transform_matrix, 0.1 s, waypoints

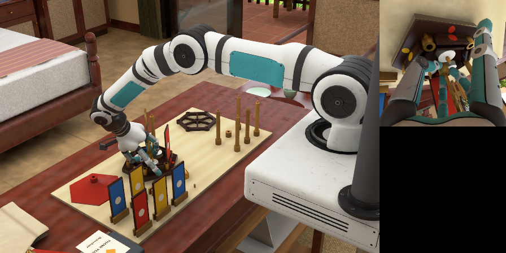R 691 -66 59, -12 -53 -84, -19 -82 55, 22, tips 0 -15 144, 97 -32 142, 15 15 146, -12 17 146, -89 -29 145. Base. Camera -240 844 875, 56 -68 -49, -78 -62 -4
matrix: 0.974 -0.187 -0.124 0.691 -0.225 -0.817 -0.531 -0.066 -0.002 0.545 -0.838 0.059; gripper: 0.022; thumb: 0.000 -0.015 0.144; index: 0.097 -0.032 0.142; middle: 0.015 0.015 0.146; ring: -0.012 0.017 0.146; little: -0.089 -0.029 0.145
base: 0.000 0.000 0.000

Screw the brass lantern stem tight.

matrix: 0.976 -0.183 -0.121 0.691 -0.220 -0.815 -0.536 -0.067 0.000 0.549 -0.836 0.060; gripper: 0.010; thumb: 0.000 -0.016 0.144; index: 0.098 -0.032 0.142; middle: 0.014 0.015 0.146
base: 0.001 0.001 0.000
